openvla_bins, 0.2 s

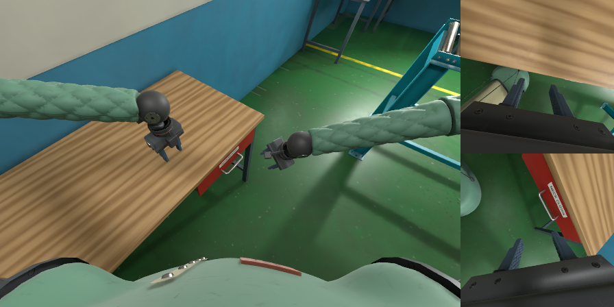R 157 28 824, -36 27 89, -47 -88 8, 58. L -206 -3 691, 0 58 82, 63 -63 45, 51. Base. Head 0 54. Camera 1583, 0 -58 -82

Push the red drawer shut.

133 125 117 121 133 132 134 128 128 128 128 128 128 117 128 128 128 128 128
